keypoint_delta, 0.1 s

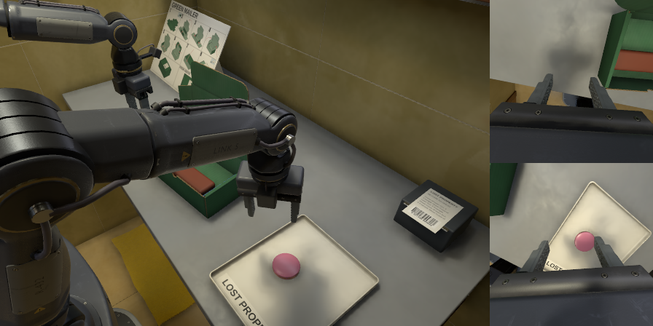R 48 493 433, 9 99 13, 97 -6 -23, 74. L -294 480 786, 0 100 0, 71 0 -71, 59. Base. Camera 623, -1 65 76, 100 1 0

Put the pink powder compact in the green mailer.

R505503484519497526501499479 L500500500 B500500500
